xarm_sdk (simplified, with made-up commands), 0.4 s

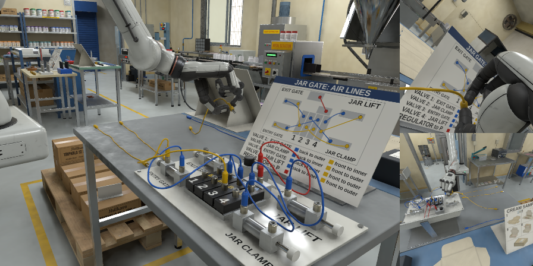R 673 -219 186, 37 -38 -85, 79 -35 50, 0, tips 24 52 154, 27 79 157, 9 64 89, -15 61 79, -31 59 72. Base. Camera -2 -849 390, 63 72 -29, 76 -65 2
arm.set_servo_cartesian([673.2, -219.1, 186.1, 149.5, 9.9, 60.6])
arm.set_gripper_position(0)
arm.move_thumb(24.4, 51.7, 154.4)
arm.move_index(26.7, 79.4, 156.7)
arm.move_middle(9.5, 64.3, 89.0)
arm.move_ring(-14.6, 60.8, 79.1)
arm.move_little(-31.3, 59.3, 72.2)
base.move(0.0, 0.0, 0.0)

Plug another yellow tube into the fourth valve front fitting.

arm.set_servo_cartesian([624.2, -273.1, 184.9, 152.6, -5.9, 54.0])
arm.move_thumb(27.9, 73.7, 142.3)
arm.move_index(30.0, 58.4, 143.7)
arm.move_middle(9.5, 63.9, 89.2)
arm.move_ring(-14.9, 61.3, 78.7)
arm.move_little(-30.3, 58.6, 72.5)
base.move(-0.1, -0.1, 0.0)
